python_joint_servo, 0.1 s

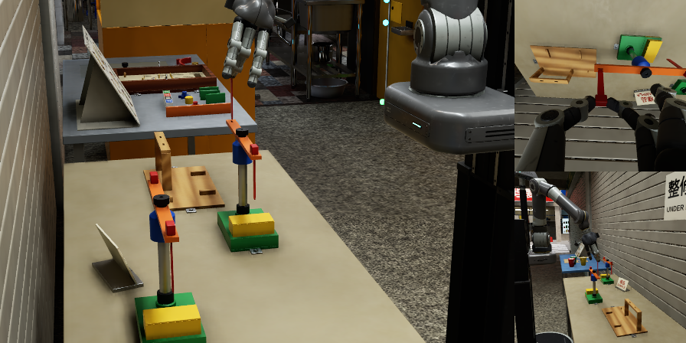R joints 101 16 49 119 -4 43 -157, 400 -377 350, 36 -3 -93, 6 100 0, 16, tips 0 -20 175, 30 94 176, 0 20 177, -30 95 176. Torso joints 831. Base. Camera 868 1472 714, -26 -92 -31, -96 27 -1
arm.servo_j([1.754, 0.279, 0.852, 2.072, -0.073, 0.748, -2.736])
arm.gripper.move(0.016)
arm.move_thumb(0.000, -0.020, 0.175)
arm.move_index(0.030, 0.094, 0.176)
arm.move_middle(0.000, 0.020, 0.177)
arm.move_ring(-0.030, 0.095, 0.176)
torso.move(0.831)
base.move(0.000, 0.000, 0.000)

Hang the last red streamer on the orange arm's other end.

arm.servo_j([1.748, 0.285, 0.848, 2.077, -0.075, 0.736, -2.729])
arm.gripper.move(0.002)
arm.move_thumb(0.000, -0.009, 0.171)
arm.move_index(0.030, 0.095, 0.176)
arm.move_middle(0.000, 0.005, 0.172)
